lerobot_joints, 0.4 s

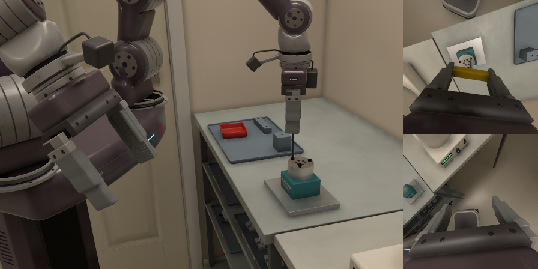R joints 27 -19 7 144 38 30 119, 322 -245 280, 47 11 -87, 8 -99 -8, 94. L joints 7 12 26 99 0 44 3, 426 231 183, 0 0 -100, -17 99 0, 75. Torso joints 696. Base. Camera 601 -594 503, -41 83 -38, 91 41 -7
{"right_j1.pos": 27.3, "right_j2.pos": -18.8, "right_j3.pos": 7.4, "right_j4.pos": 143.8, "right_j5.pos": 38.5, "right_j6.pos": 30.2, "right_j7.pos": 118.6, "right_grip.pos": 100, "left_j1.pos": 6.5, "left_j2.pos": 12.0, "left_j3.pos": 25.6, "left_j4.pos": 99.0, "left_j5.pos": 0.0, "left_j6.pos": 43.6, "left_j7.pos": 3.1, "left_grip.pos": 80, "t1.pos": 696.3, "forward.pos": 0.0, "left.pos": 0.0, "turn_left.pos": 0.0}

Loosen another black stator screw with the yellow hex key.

{"right_j1.pos": 27.3, "right_j2.pos": -18.8, "right_j3.pos": 7.4, "right_j4.pos": 143.8, "right_j5.pos": 38.5, "right_j6.pos": 30.2, "right_j7.pos": 118.6, "right_grip.pos": 100, "left_j1.pos": 6.6, "left_j2.pos": 12.4, "left_j3.pos": 25.5, "left_j4.pos": 98.5, "left_j5.pos": 0.4, "left_j6.pos": 44.0, "left_j7.pos": 57.1, "left_grip.pos": 69, "t1.pos": 696.2, "forward.pos": -0.1, "left.pos": 0.1, "turn_left.pos": 0.0}
